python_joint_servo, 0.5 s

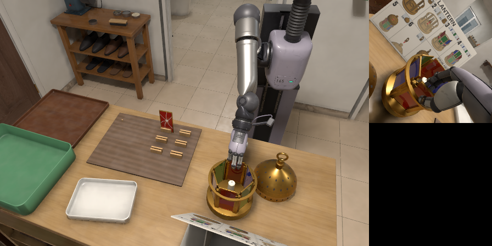R joints 152 10 3 101 116 17 -116, 583 -201 144, 8 -2 -100, 97 -22 9, 17, tips 13 25 104, 20 55 105, 5 54 105, -8 34 54. Torso joints 713. Base. Camera 1156 -276 893, -70 -12 -71, -14 99 -3
arm.servo_j([2.646, 0.178, 0.052, 1.770, 2.016, 0.288, -2.024])
arm.gripper.move(0.017)
arm.move_thumb(0.013, 0.025, 0.104)
arm.move_index(0.020, 0.055, 0.105)
arm.move_middle(0.005, 0.054, 0.105)
arm.move_ring(-0.008, 0.034, 0.054)
torso.move(0.713)
base.move(0.000, 0.000, 0.000)

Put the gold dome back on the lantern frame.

arm.servo_j([2.714, 0.241, 0.138, 1.743, 2.083, 0.432, -2.135])
arm.gripper.move(0.039)
arm.move_thumb(0.012, 0.013, 0.104)
arm.move_index(0.020, 0.066, 0.105)
arm.move_middle(0.005, 0.066, 0.105)
arm.move_ring(-0.008, 0.034, 0.055)
